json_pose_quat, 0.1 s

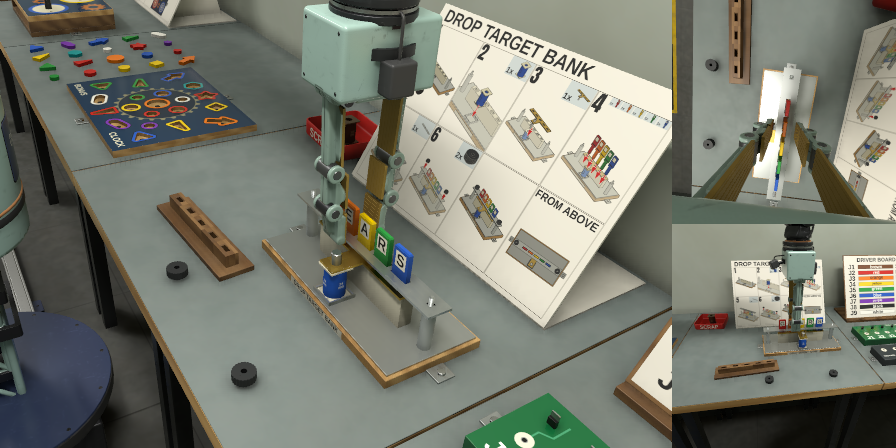R 454 -678 100, 0 0 -100, 100 2 0, 43. Base. Camera 81 -1218 506, 45 71 -54, 86 -51 6
{"arm": {"position": [0.454, -0.678, 0.100], "rotation": [0.001, -0.702, -0.713, 0.001], "gripper": 0.043}, "base": [0.000, 0.000, 0.000]}

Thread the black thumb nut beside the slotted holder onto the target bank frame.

{"arm": {"position": [0.454, -0.678, 0.131], "rotation": [0.001, -0.700, -0.714, 0.001]}}
